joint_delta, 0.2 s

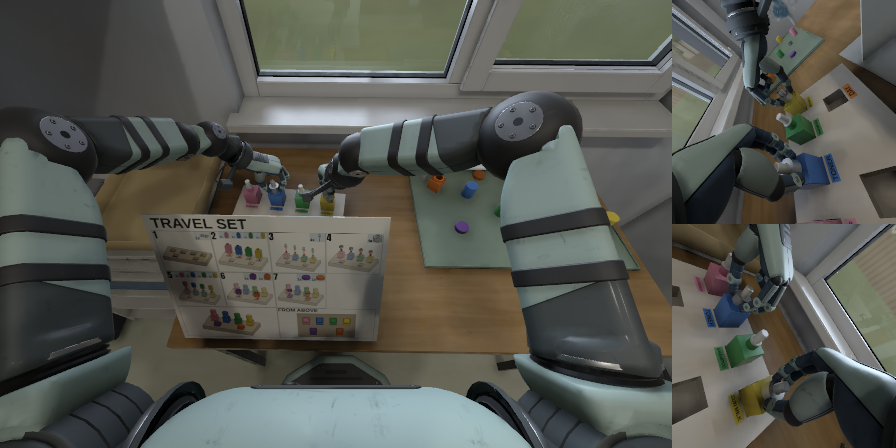R joints 113 2 49 86 36 9 -21, 572 22 850, -1 0 -100, 95 32 0, 18, tips 12 22 104, 20 54 106, 5 52 105, -8 35 48. L joints 114 21 17 74 -16 -36 -74, 588 163 850, 0 -1 -100, -32 95 -1, 17, tips 13 -23 104, 20 -52 105, 6 -55 105, -8 -34 50. Torso joints 679. Base. Head 0 57. Camera 125 1 1399, 54 0 -84, 0 -100 0

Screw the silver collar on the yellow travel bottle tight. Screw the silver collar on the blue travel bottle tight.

R491449524472620521663485t501504500i500497500m500499500r500500500 L449483506391439359431485t499497500i500502500m500502500r500500500 B500500500
